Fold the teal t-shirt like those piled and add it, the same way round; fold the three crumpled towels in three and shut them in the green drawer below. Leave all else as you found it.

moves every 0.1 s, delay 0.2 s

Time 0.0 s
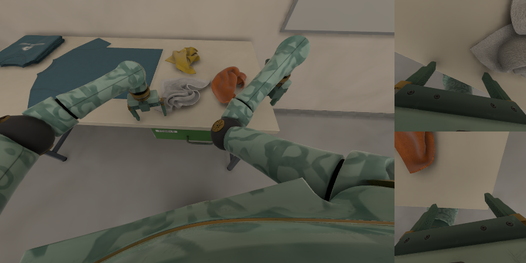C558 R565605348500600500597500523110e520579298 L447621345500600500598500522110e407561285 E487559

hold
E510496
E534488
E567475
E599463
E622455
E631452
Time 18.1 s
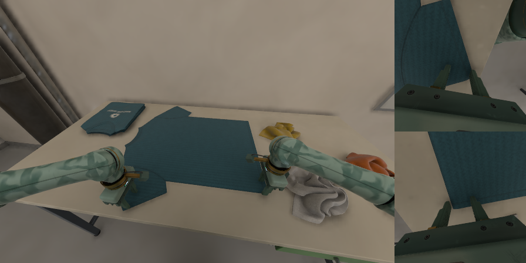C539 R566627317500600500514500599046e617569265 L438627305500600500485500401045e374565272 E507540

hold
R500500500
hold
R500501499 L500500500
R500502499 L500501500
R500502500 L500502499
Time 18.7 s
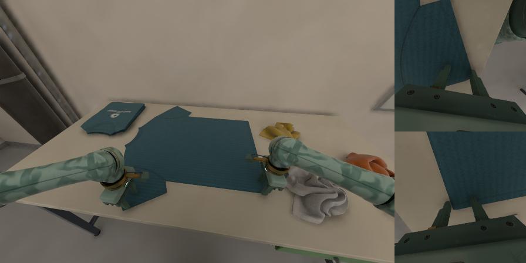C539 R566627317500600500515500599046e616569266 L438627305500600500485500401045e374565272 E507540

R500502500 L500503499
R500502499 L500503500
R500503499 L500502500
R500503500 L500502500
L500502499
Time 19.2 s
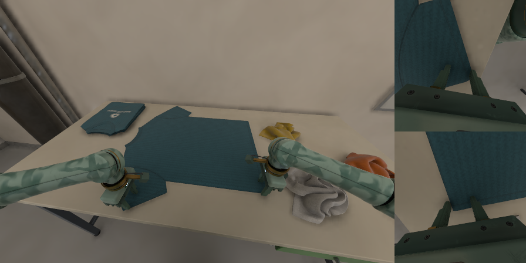C539 R566628317500600500515500599046e616570265 L438628305500600500485500401045e374566272 E507540

L500502500
L500502500
hold
L500502500
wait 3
R500503501499500500492 L500502501500500500492
R501503504 L501502504
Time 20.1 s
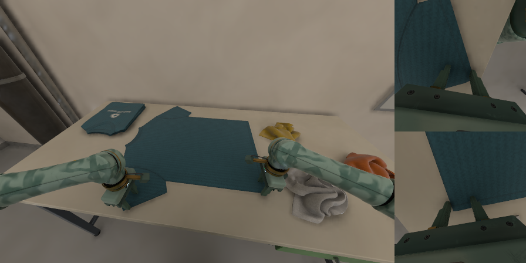C539 R566629317500600501515499599046e616570266 L438629305500600500485500401045e374566272 E507540

R501502506500500500492 L501502507500500500492
R501502507500500500492 L501502508
R501503507499499500492 L501502507500500500492
R501503507499499500492 L501502507
R501502505500500500492 L501502506500500500492
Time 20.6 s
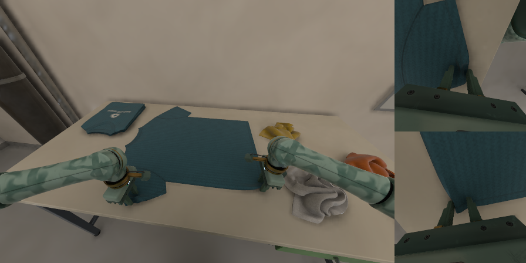C539 R566628320500600501515499599029e615570267 L438629307500600500485500401029e375567273 E507540

R501502502500500500492
R501503500499500500493 L500502501501500500494
R501503500499500500494
R501502500500500500496 L499502500500500500497
R501502500500500500497
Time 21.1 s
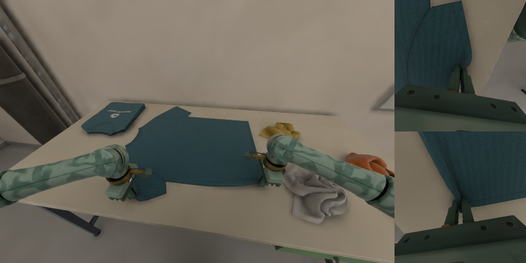C539 R566628322500600501515499599010e614570268 L439629309500600500485500401006e375567274 E507540

hold
R500503499
R500503499499500500497 L500502500500500501497
hold
hold
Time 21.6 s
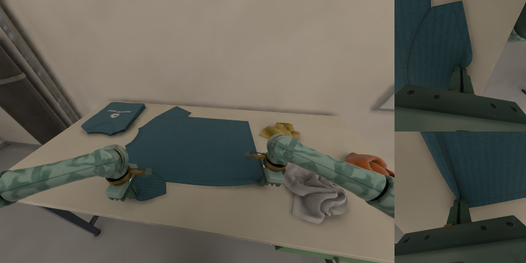C539 R566628322500600501515499599003e614570268 L438629309500600500485500401004e375567274 E507540

hold
R500502500500501500500 L500499500
R500500500 L500496500500501499500
R501499499 L500491501
R501497499 L500486501
R501494500 L500482502
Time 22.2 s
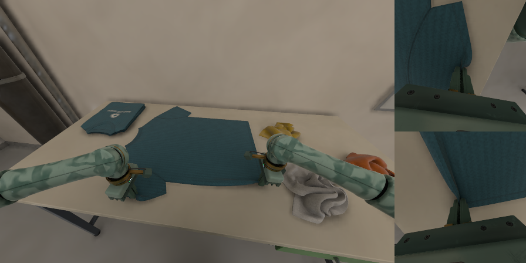C539 R566628322500600500515500599003e614570268 L439629309500600500485500401004e375567274 E507540

R500492502 L500479504
R500492503 L501477506
R500492503 L501476507
R501491503 L502476510
R501491504 L502477512
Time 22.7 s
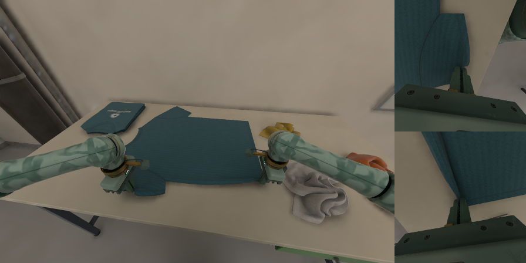C539 R566626322500600500515500599003e615568268 L439620311501600500484500401004e375563276 E507540

R501492505 L502477513
R501492506 L502478515
R501493506 L503479516
R501493506 L503480518
R501493507 L503482520
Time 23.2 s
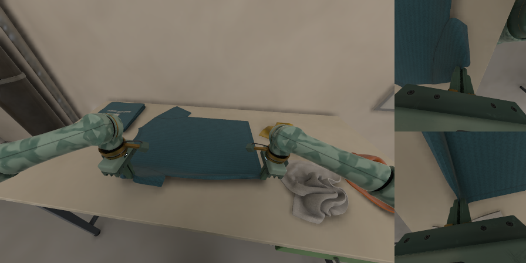C539 R567621324500600500515500599003e614566270 L440607317501600500484500401004e377558281 E507540

R501493508 L503483521
R501494508 L503483523
R502494508 L503484524
R502495509 L504487524
R502495510 L504488525
